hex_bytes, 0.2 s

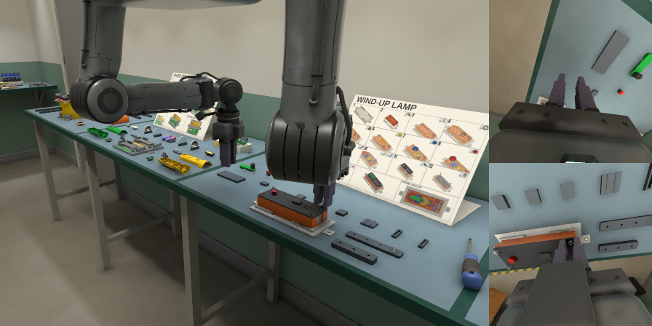R 196 378 786, 0 100 0, 74 0 -68, 15. L -46 350 995, 0 100 0, 50 0 87, 23. Base. Camera 1245, 0 34 94, 100 0 0

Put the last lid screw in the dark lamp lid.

7F98917BD8008054F6B957617E47E87FF802374C77800800800
